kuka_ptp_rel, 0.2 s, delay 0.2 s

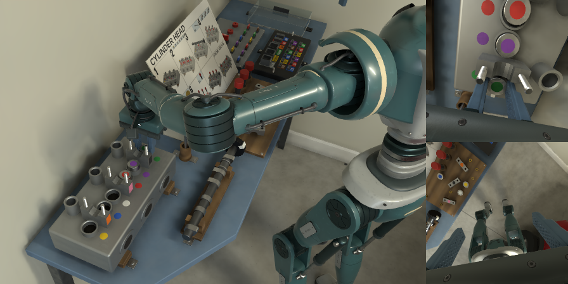R joints 120 32 -87 112 -59 97 -98, 342 -86 416, 0 0 -100, 0 -100 0, 110. L joints 84 95 -106 94 89 -68 -51, 319 565 116, 0 0 -100, 77 64 0, 28. Torso joints 476. Base. Camera -415 815 942, 59 -37 -72, -47 -88 7

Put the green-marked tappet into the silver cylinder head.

R: PTP_REL {A1 0.01, A2 0.06, A3 0.02, A4 0.06, A5 0.01, A6 0.00, A7 0.01}
L: PTP_REL {A1 0.01, A2 0.05, A3 0.02, A4 0.08, A5 -0.04, A6 -0.02, A7 0.04}
L: GRIP(42.8)
